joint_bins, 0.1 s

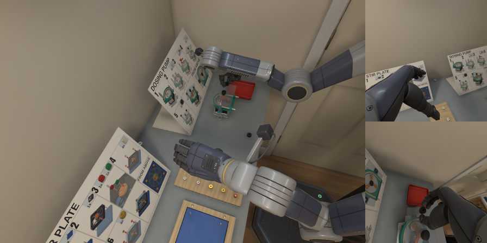R joints -11 54 10 45 -43 -115 111, 565 -256 936, 0 0 -100, -46 -89 0, 21, tips 15 29 124, 24 65 125, 6 65 125, -10 40 66, -22 40 59. L joints 12 25 6 116 31 -88 9, 523 194 1107, 30 -47 -83, -95 -11 -29, 96, tips 15 12 123, 21 -106 124, 4 -106 125, -13 -107 122, -28 -104 102. Torso joints 654. Base. Camera 416 454 1635, 30 -51 -81, -92 -38 -9

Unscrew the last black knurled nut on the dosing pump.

128 128 128 128 128 128 127 37 128 130 128 128 126 128 128 126 128 128 128 128 128 128 128 128 128 128 128 128 128 128 255 128 128 128 128 128 128 128 128 128 128 128 128 128 128 128 128 128 128 128
